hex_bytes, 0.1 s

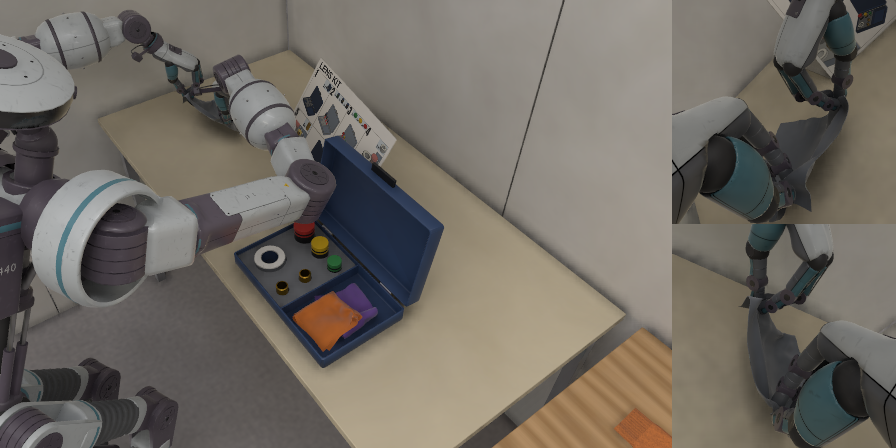R -308 1173 1578, 1 100 0, -28 0 96, 0, tips 22 51 151, 30 69 154, 6 65 152. L -437 1148 1672, 0 100 1, -98 0 -21, 0, tips 21 -52 152, 30 -68 154, 6 -64 153. Base. Camera 1263, 1 72 70, 100 -2 0

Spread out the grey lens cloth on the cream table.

7F27F277C800800800FFF80080080080080080080080080081780D78880D8167D3FFF800800800800800800800800800800800800
